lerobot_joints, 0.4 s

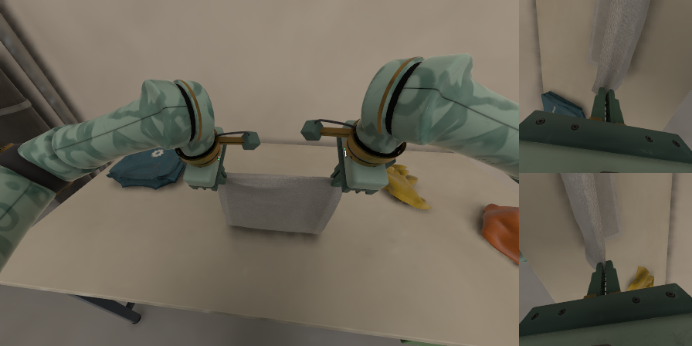R joints 101 34 -69 124 127 -134 43, 458 -120 1093, 43 1 -90, 90 1 43, 4. L joints 93 37 -66 127 123 -137 44, 459 138 1069, 44 0 -90, -90 0 -44, 4. Torso joints 295. Base. Head 7 40. Camera 168 11 1340, 76 9 -64, 12 -99 0
{"right_j1.pos": 100.6, "right_j2.pos": 34.4, "right_j3.pos": -69.4, "right_j4.pos": 124.1, "right_j5.pos": 126.7, "right_j6.pos": -133.9, "right_j7.pos": 43.3, "right_grip.pos": 4, "left_j1.pos": 93.1, "left_j2.pos": 37.0, "left_j3.pos": -66.1, "left_j4.pos": 127.2, "left_j5.pos": 123.0, "left_j6.pos": -137.0, "left_j7.pos": 43.9, "left_grip.pos": 4, "t1.pos": 294.8, "forward.pos": 0.0, "left.pos": 0.0, "turn_left.pos": 0.0, "pan.pos": 7.0, "tilt.pos": 40.0}

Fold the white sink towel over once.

{"right_j1.pos": 99.5, "right_j2.pos": 35.5, "right_j3.pos": -72.7, "right_j4.pos": 127.3, "right_j5.pos": 131.2, "right_j6.pos": -130.6, "right_j7.pos": 45.6, "right_grip.pos": 2, "left_j1.pos": 91.7, "left_j2.pos": 38.4, "left_j3.pos": -69.4, "left_j4.pos": 129.8, "left_j5.pos": 127.3, "left_j6.pos": -133.5, "left_j7.pos": 46.2, "left_grip.pos": 3, "t1.pos": 294.9, "forward.pos": 0.1, "left.pos": 0.0, "turn_left.pos": 0.0, "pan.pos": 7.1, "tilt.pos": 40.0}
